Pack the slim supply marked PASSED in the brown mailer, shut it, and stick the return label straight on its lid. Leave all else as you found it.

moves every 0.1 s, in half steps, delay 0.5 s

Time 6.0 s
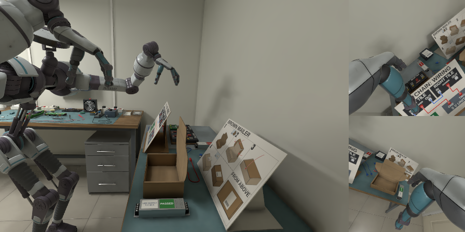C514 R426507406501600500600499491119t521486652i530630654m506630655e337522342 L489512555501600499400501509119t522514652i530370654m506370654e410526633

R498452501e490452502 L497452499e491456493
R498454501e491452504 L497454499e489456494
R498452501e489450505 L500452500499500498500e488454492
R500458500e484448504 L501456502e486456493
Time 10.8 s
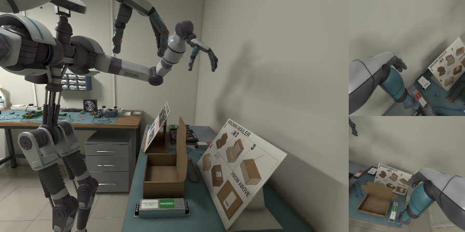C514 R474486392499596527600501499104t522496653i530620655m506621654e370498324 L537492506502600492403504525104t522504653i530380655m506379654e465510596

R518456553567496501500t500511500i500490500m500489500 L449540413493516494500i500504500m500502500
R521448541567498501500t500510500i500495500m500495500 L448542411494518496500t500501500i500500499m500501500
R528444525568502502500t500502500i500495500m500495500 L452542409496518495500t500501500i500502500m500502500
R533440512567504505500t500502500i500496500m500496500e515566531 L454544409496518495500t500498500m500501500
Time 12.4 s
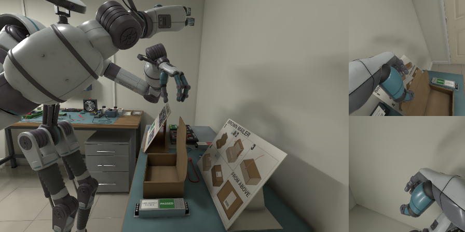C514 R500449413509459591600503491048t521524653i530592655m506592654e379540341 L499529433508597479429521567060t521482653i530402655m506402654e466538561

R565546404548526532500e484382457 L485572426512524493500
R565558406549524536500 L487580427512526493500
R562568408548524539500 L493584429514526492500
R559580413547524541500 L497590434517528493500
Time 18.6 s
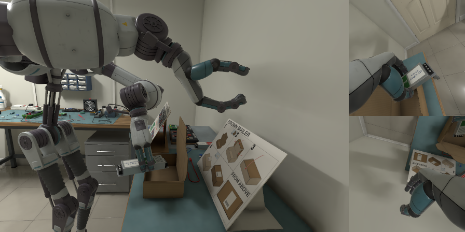C514 R538508358598501479504597525048t521523653i530592655m506592654e382488326 L474581403508597521453485587047t521475653i529408654m505408654e469532529

R476554527526496548500 L524502533501448493500e493512494
R476554525525496546500 L537508532501448493500e493514499
R476554527525496546500 L547518537499450492500e497508503
R476556527526496548500 L557528539499450492500e507490512
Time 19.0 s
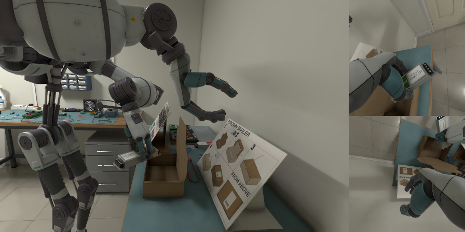C514 R532520364592535485474587542048t521523653i530592655m506592654e387487328 L470577412499596526425482564047t521475653i529408654m505408654e468533528

R476556527526496548500 L569534541496450491500e508490514
R476558527525496546500 L572534539494452492500e499504513
R478562524525498546500 L554532532498464494500e494516511
R479556524525498544500 L534518519498478496500e495510504
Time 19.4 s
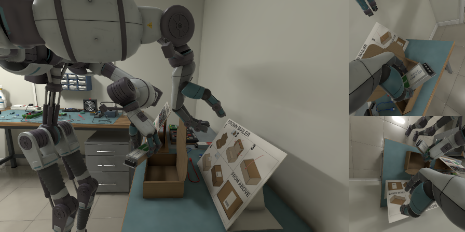C514 R526532370577564497448565555048t521523653i530592655m506592654e396489332 L475579419494597525406486532047t521475653i529408654m505408654e467536528

R481548521522498538500 L516504507
R485538515516498528500 L505500502
R493518509508498514500
R497508503502500506500
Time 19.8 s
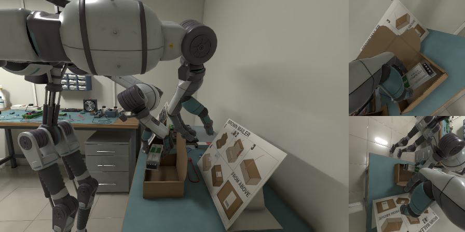C514 R520545376553584513430535562048t521523653i530592655m506592654e406493338 L488586427491598519400491499047t521475653i529408654m505408654e467537531

R498500501
hold
hold
hold
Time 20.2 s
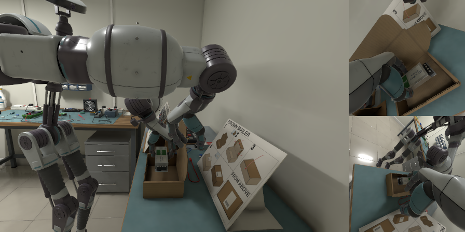C514 R516553380532591526423508564048t521523653i530592655m506592654e413498344 L492588428491598519401493493047t521475653i529408654m505408654e467537532

hold
L502498499
hold
hold
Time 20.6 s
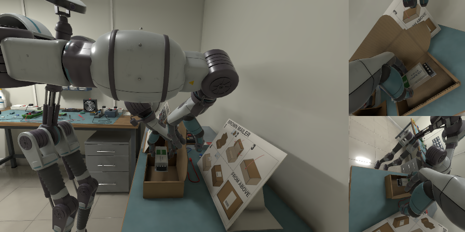C514 R516554381531592526423507564048t521523653i530592655m506592654e414498344 L492588428492598519400493493047t521475653i529408654m505408654e467537532

hold
L499520498500498500500
L499544498
L497570499
L499576498e485528500
L499576498e485524500
L498568501t501474494i500519496m501510498e487522499
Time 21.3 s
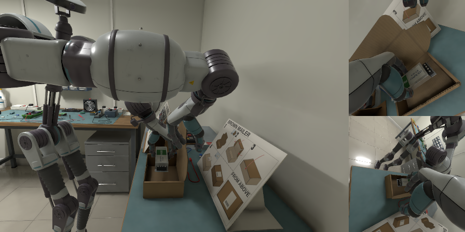C514 R516554381531592526423508564048t521523653i530592655m506592654e414498344 L492588428492598519400493493047t521475653i529408654m505408654e467538531

L498548501t500491498i500507499m500503499
L498530501t500501500i500499500m499500500
L499512498m500499500
L500504500i500499500m500499500
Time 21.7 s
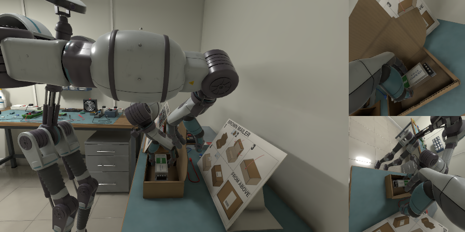C514 R516554381531592526423508564048t521523653i530592655m506592654e414498344 L492602428491598519401492493047t521475653i529408654m505408654e463544531

L500504500t500499500i500499500m500498500
Lt501502500i500497500m500497500
Lt501506500i500494500m500494500
Li500495500m500496500
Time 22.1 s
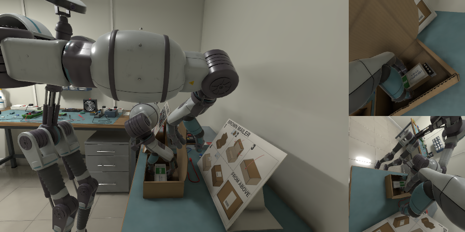C514 R516554381531592526423508564048t521523653i530592655m506592654e414498344 L492611428491598519401492492049t521477653i529407654m505408654e462546531

Lt500502500i500499500m501499500
L500496500
L500482500t500499500
L500460500i501501500
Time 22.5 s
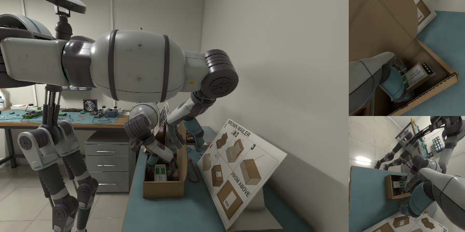C514 R516554381531592526423507564048t521523653i530592655m506592654e414498344 L492612428491598519401493493054t521479653i529404654m505404654e461547531

L500430500
L498410501500504500500t500498500i500502500m500502500e524462505
L490408502499518498500t500495500i500505500m500505500e528454521
L483414505498534496500i500505500e529452538
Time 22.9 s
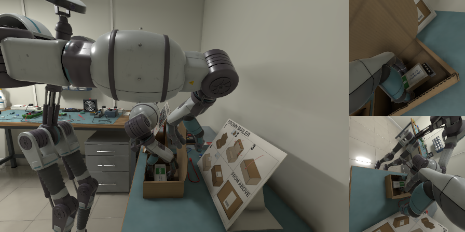C514 R516554381531592526423508564048t521523653i530592655m506592654e414498344 L492612428491598519401493493061t522483653i529402655m506402654e461547531

L471424510497550497500t499500500i500501500m499500500e527456556
L468428511496558495500t500492499i500505499m500502499e525456566
L466430512495562493500t499500500i500501500m500502500e521454573
L466426512493562494500t500498500i500501500m500501500e520450574
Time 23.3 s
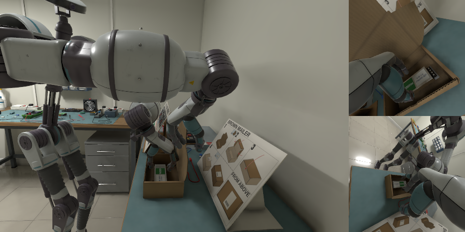C514 R516554381531592526423507564048t521523653i530592655m506592654e414498344 L491597428493598518400493495058t522481653i530403655m506403654e466540533

L466420516493562494500t501490499i500507500m500504500e517448579
L468416522493560492500t500500501i500499500m500500501e514446583
L474406526492560490500m500499500e510440589
L482402531494562490500e504434594
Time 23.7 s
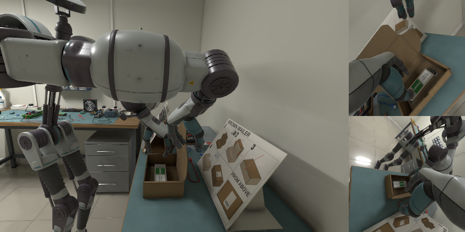C514 R516554381531592526423507564048t521523653i530592655m506592654e414498344 L486581429503598517405498530047t521476653i530409654m506407654e471531545

L497408540498562490500t500502500i500499500e498430600
L513420549500562489500e491428605
R500502506500498500500 L533446554502560488500e484434604
R499504513 L548472554506560489500
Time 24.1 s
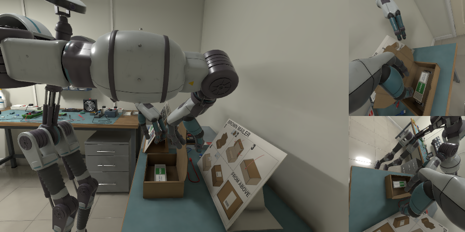C514 R515554381531592526423507564048t521523653i530592655m506592654e414498344 L480567432514598510422505563039t522471653i530412654m506409654e473522557

R498504522497496499500 L557494550508560488500
R498506527 L558508547509560490500
R496506532499496498500 L557520544511558489500
R496506532500496500500 L553524541511558489500
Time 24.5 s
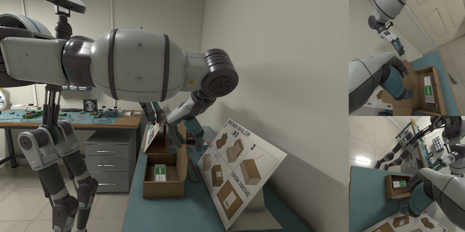C514 R515554381531592526423508564048t521523653i530592655m506592654e414498344 L480547440527596499462512592048t521476654i530408654m506407654e473505581

R498504531500496500500 L551526535511558491500
R498506531500496500500e506498504 L550530533512558493500
R498506531499496498500 L550532533510558494500
R496506532499496498500 L548534532510558494500
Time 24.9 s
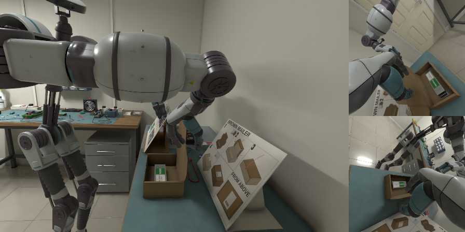C514 R515555385531592525422509562048t521523653i530592655m506592654e414498345 L489546449533594493498508600048t521476654i530408654m506407654e470498592

R496506528499496498500 L539530527510550494500
R498504522 L530524520509538496500
R500502511500498500500 L517514510506522498500
hold
